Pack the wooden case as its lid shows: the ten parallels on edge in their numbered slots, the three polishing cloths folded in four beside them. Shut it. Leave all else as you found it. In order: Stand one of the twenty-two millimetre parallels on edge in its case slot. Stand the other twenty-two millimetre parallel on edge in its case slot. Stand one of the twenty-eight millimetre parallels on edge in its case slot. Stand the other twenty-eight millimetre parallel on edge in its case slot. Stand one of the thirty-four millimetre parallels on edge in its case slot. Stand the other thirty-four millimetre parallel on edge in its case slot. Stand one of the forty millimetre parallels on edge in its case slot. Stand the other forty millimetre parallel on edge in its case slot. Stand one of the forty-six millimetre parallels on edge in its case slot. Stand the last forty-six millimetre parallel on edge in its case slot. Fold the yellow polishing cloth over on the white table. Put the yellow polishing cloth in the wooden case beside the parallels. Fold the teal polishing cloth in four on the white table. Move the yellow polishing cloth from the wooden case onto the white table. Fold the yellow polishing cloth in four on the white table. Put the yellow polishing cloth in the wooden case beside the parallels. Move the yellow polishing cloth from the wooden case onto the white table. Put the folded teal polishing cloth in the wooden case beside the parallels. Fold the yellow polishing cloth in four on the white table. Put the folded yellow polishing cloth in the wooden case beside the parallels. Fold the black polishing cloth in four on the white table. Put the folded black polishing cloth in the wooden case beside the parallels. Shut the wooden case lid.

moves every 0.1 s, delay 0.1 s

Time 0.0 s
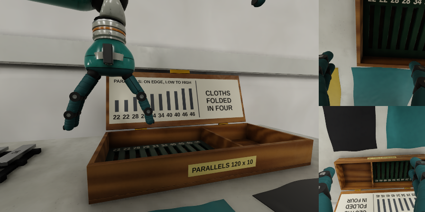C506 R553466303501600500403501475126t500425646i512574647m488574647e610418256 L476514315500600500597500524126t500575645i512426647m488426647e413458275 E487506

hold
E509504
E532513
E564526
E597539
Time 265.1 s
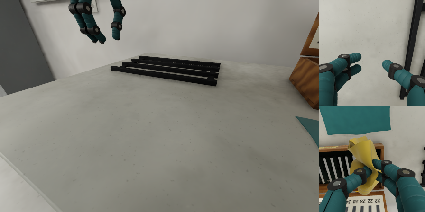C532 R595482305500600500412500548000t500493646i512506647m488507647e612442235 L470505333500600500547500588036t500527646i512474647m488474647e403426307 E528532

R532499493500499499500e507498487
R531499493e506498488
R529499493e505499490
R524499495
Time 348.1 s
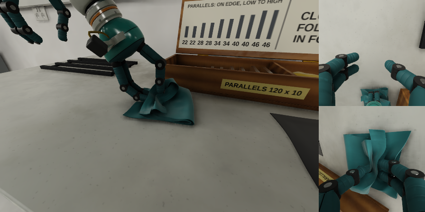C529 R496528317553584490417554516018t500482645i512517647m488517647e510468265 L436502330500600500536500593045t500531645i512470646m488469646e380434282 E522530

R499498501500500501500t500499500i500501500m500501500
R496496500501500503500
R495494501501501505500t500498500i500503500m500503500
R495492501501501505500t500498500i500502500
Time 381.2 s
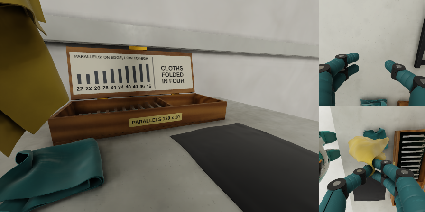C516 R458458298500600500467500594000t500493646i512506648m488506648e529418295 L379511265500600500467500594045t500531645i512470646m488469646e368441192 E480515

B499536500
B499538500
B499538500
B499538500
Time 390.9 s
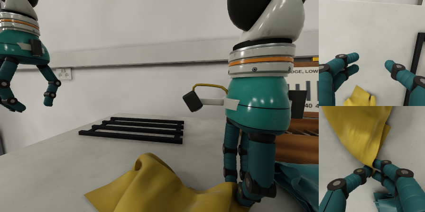C510 R529535287500600500526500596000t500493646i512506648m488506648e593446265 L427511321500600500527500596045t500531645i512470646m488469646e376442268 E517513

E525563
hold
hold
hold
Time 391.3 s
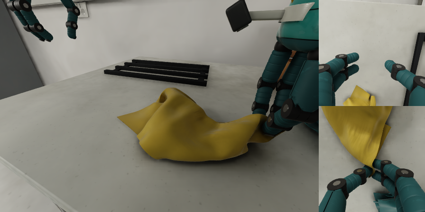C531 R537526288500600500541500591000t500493646i512506648m488506648e596437256 L441503337500600500541500591045t500531645i512470646m488469646e382433293 E525531

hold
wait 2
R500499500
R499497501
R497493502
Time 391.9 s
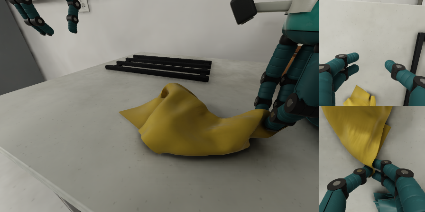C532 R537526288500600500542500591000t500493646i512506648m488506648e597437255 L442502338500600500542500591045t500531645i512470646m488469646e383433294 E525532

R495488502
R492482503
R490478504
R489476505e492486500
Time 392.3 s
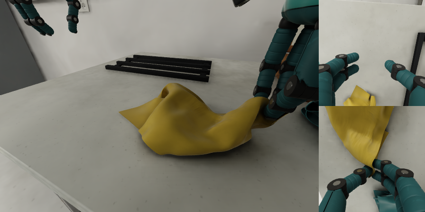C532 R535521289500600500542500591000t500493646i512506648m488506648e595434255 L442502338500600500542500591045t500531645i512470646m488469646e383433294 E525532

R490476505e491486500
R489475505e492488500
R490476504e492489500
R491474505500497500500e493488499
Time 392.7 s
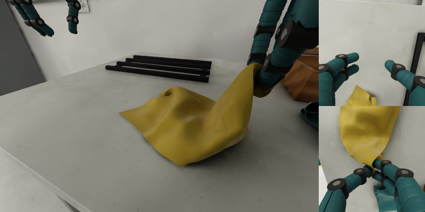C532 R530510291500600500542500591000t500493646i512506648m488506648e592429255 L442503338500600500542500591045t500531645i512470646m488469646e383433294 E525532

R493474505500494500500e494488498
R496474504500491500500
R498472505500489500500
R499474505500487500500
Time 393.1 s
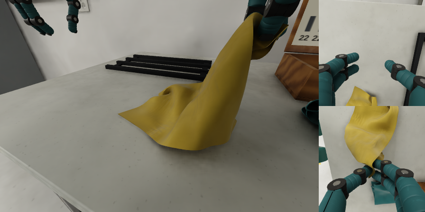C532 R527498293500600500534500594000t500493646i512506648m488506648e589424255 L442502338500600500542500591045t500531645i512470646m488469646e383433294 E525532

R499473505500485500500
R500472505500485500500
R500473504500485500500
R500473505500485500500
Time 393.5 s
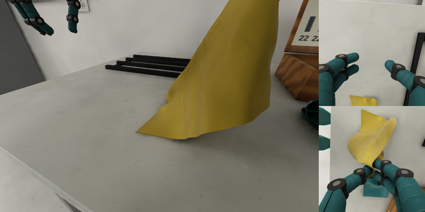C532 R527486295500600500513500599000t500493646i512506648m488506648e588421254 L442502338500600500542500591045t500531645i512470646m488469646e383433294 E525532

R500474505500485500500e495492498
R501475504500486500500e495492498
R501475504500486500500e496492497
R502478503500484500500e497496499
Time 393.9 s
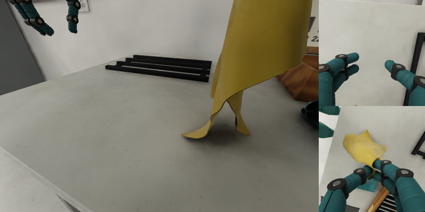C532 R527474297500600500491500600000t500493646i512506648m488506648e586418253 L442502338500600500542500591045t500531645i512470646m488469646e383433294 E525532

R503480502500484500500e498498500
R504482502500484500500e499498499
R505482502500483500500
R506484501500483500500
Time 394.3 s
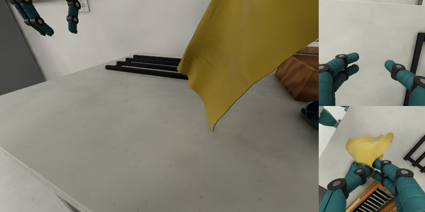C532 R528465298500600500467500594000t500493646i512506648m488506648e586417252 L442502338500600500542500591045t500531645i512470646m488469646e383433294 E525532

R505484501500484500500
R505484501500484500500
R505483501500483500500
R506483501500483500500
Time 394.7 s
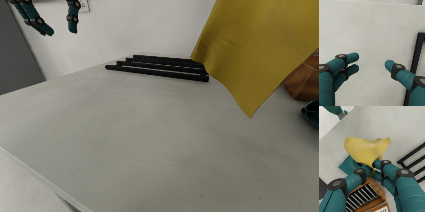C532 R531458299500600500444500583000t500493646i512506648m488506648e586416252 L442502338500600500542500591045t500531645i512470646m488469646e383433294 E525532

R505484501500483499500e497495498
R505484501500483499500e497491494
R505484500500484500500e497489493
R505484501500484500500e497492495
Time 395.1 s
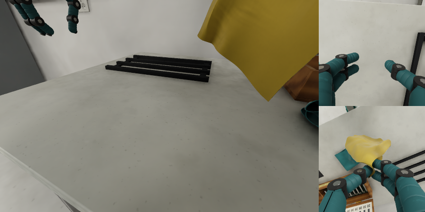C532 R533450299500600500425500566000t500493646i512506648m488506648e585414251 L442502338500600500542500591045t500531645i512470646m488469646e383433294 E525532

R505484501500485500500e496491495
R504488501500487500500e497492494
R503490501501490500500e497493496
R502494500500494500500e499497498
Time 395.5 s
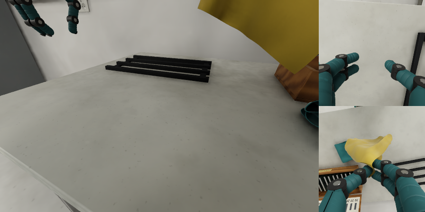C532 R535444299500600500412500547000t500493646i512506648m488506648e583410248 L442502338500600500542500591045t500531645i512470646m488469646e383433294 E525532

R501496500500497500500
hold
hold
hold
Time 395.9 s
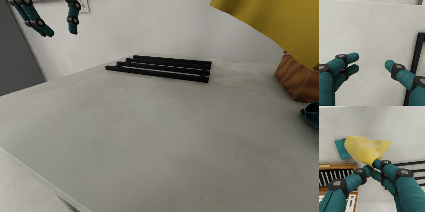C532 R536443300500600500409500542000t500493646i512506648m488506648e583410248 L442503338500600500542500591045t500531645i512470646m488469646e383433294 E525532

hold
E499495
E491476
E478445
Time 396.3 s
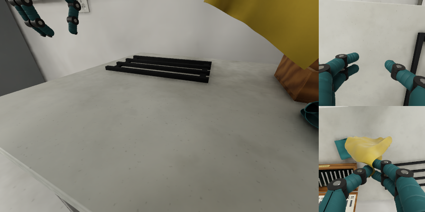C532 R536443300500600500409500542000t500493646i512506648m488506648e583410248 L442503338500600500542500591045t500531645i512470646m488469646e383433294 E525532

E465415
E459398
E460402
E470427
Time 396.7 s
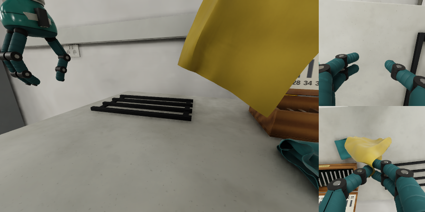C519 R532448300500600500406500534000t500493646i512506648m488506648e583416253 L435508330500600500534500594045t500531645i512470646m488469646e380438281 E518515

hold
hold
hold
hold
